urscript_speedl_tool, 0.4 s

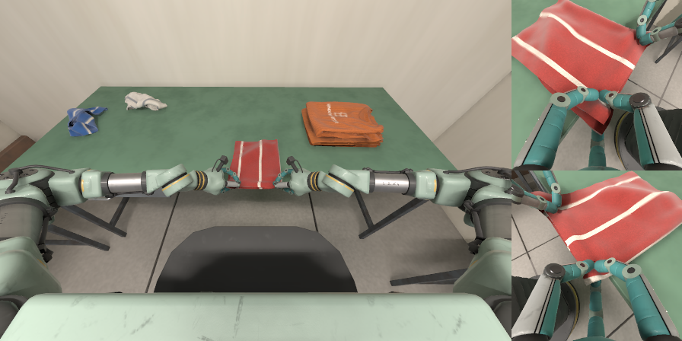R 85 541 360, -61 67 42, 77 38 52, 4, tips 0 -12 144, 7 0 142, -10 4 144. L -76 541 365, 61 66 43, 77 -37 -52, 4, tips 0 12 143, 9 0 142, -9 -3 143. Base. Head 0 52. Camera 1363, 0 79 61, 100 0 0

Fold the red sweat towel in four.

speedl(in_tool([0.004, -0.003, -0.005, -0.01, -0.01, 0.00]), a=5) # right
rq_move(201) # right
set_thumb([0.000, 0.000, 0.000]) # right
set_index([0.000, 0.000, 0.000]) # right
set_middle([0.000, 0.000, 0.000]) # right
speedl(in_tool([0.005, 0.003, -0.005, 0.00, 0.00, 0.00]), a=5) # left
rq_move(207) # left
set_thumb([0.000, 0.000, 0.000]) # left
set_index([0.000, 0.000, 0.000]) # left
set_middle([0.000, 0.000, 0.000]) # left
set_base([0.000, 0.000, 0.000])
set_head([0.00, 0.00])
